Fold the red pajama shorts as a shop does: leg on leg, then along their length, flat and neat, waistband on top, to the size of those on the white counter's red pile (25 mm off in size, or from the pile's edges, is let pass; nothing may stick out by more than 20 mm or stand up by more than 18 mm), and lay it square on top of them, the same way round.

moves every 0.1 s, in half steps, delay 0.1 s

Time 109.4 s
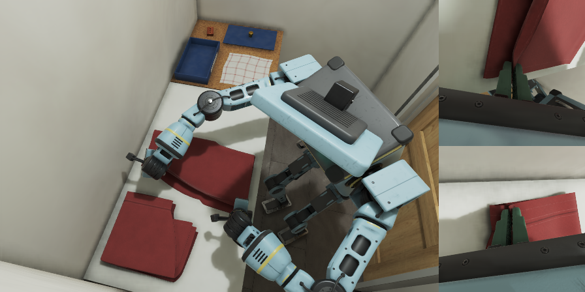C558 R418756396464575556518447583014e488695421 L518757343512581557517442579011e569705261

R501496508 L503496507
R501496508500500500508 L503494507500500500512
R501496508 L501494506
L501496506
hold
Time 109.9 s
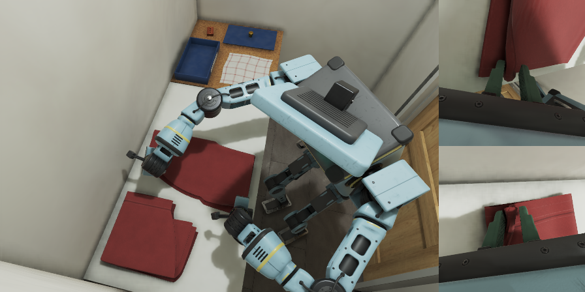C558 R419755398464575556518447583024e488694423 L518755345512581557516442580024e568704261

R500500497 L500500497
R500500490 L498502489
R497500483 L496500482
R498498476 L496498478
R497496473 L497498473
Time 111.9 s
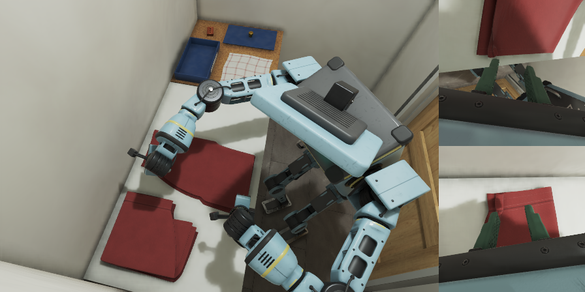C558 R426737389464575556518447583041e488684422 L517738339512581557516441579041e570696258

hold
hold
R495502506496500499496 L501502506494500501496
R491504516490502497493 L503504512489500502492
R486506522484502498500 L503508520485500504500
R485508524482502497495 L504510522482500504495
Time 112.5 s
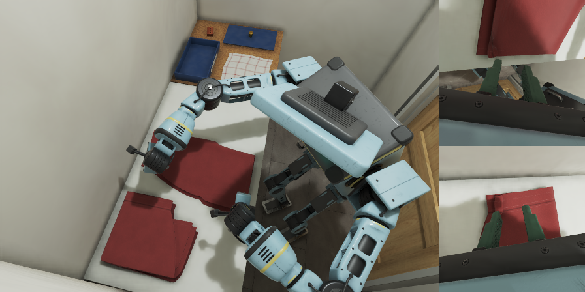C558 R425738392465579551518453586034e487684427 L518739341511585551517448583033e568694260

R484508525481502496500 L505510521479500505500e473472520
R484510525478502496494 L506512522478500504495
R484512528475502497500 L505516524476500505500
R486514527475502497494 L505516524474500506494
R485518524474502496500e499502549 L505518521474500506500
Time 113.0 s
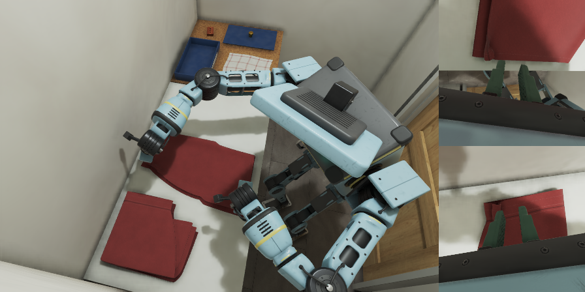C558 R420741399469589533519471594017e485685441 L519742348507595531519468593017e559688267

R488520521474502496494 L504520518473500507494
R489520519474504496500 L504522515471500506500
R491522516474504496500 L502522511472500504497
R493522510476502495500 L500522507474500506500
R496522505478502496500 L500522503478500506500
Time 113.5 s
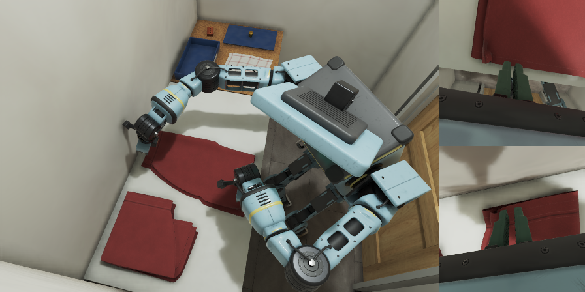C558 R418746404473595513520492598011e486687451 L520748351502600508520492598006e552683276

R499524502487502498500 L502524501488500503500
R500524500496500499503 L502524501
R501516498 L500514500
R500506500500500500495 L500504500
hold
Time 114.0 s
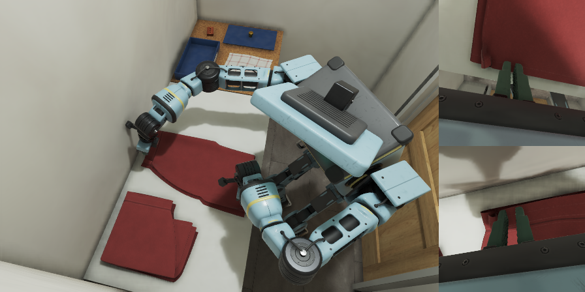C558 R417751404475597505521500598008e486691454 L520753352500600500520500598006e548683281

R502500501
hold
hold
hold
R500510500 L500512500
R500522500 L500522500
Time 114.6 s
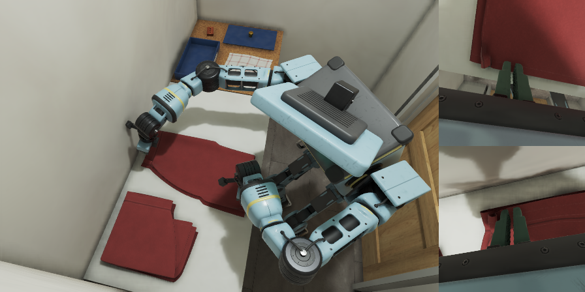C558 R418752404474597505521500598007e486691455 L520753352500600500520500598006e548684281

R500528500 L500524500
R500526500 L500522500
R500522500 L500520500
R500518500 L500516500
R500512500
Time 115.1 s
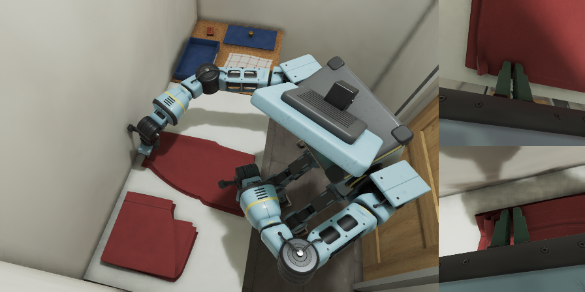C558 R417758404475597505521500598007e486694454 L520759352500600500520500598006e548687282

R500506500 L500504500
hold
hold
R500506497500500500505 L500502497500500500506
R499506494500500500510 L498502496498500499512
R497506493 L497502493e500492500
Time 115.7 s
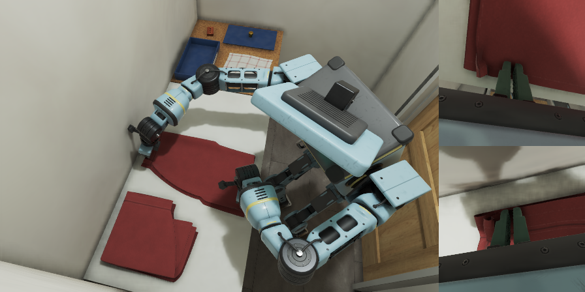C558 R417758404474596505521500598014e486694454 L520760352500600500520500598013e548687282

R499506494498500499506 L497502493498500499506
R499506494 L497502493499500502500
R499506494498500499506 L499502492499500502506
R499506492 L497502490
R497506493500500500505 L499504492498500499506
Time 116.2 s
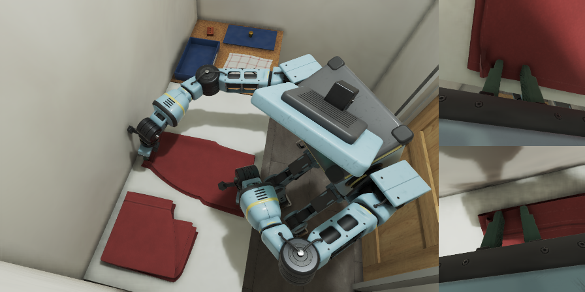C558 R417758402474597504521501598028e486695452 L520760350499600499520501598029e548686281

R499506494 L499504492
R499506494500500500506 L499502492498500499506
R499506492 L499502492
R499506492498500499507 L497504493500500500505
R500506493 L497504490
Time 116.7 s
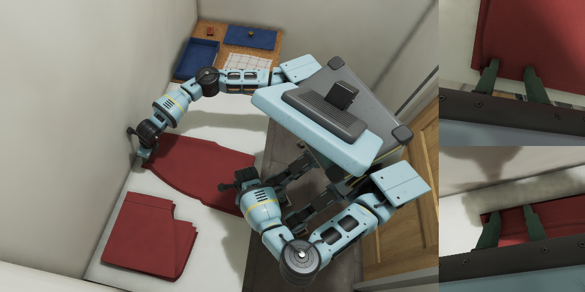C558 R417758401474597504521502598042e486695451 L519760348500600498520502598045e549686280

R499506494500500500505 L499502492499500502506
R499506494 L499502492
R499506494500500500506 L497502493498500499506
R497506493 L499504492
R499506494500500500505 L499502492500500500506
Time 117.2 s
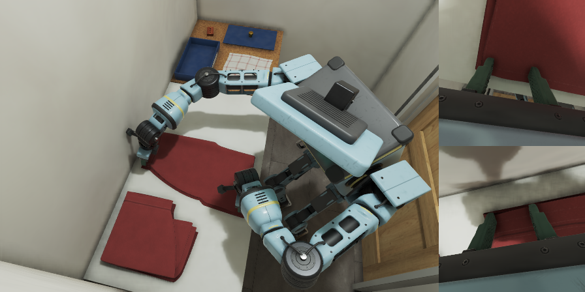C558 R416758399474596504521502598054e486695449 L519760346499600498520502598057e550686279

R500506493 L499502492
R499506494500500500506 L497502493500500500506
R497506493 L497502493
R499506494498500499505 L497502493498500499505
R499506494 L499502492
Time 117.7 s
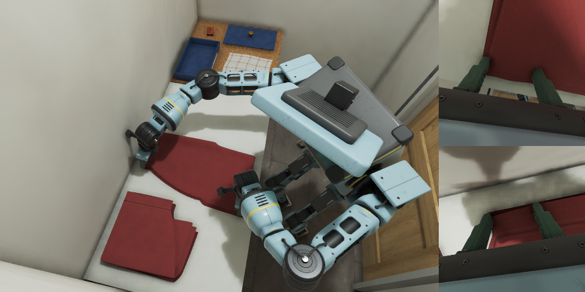C558 R416758397474596504521502598069e486695447 L519760345499600498520502598073e550686278

R499506494 L497502493
hold
hold
hold
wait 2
R498500499 L500498497
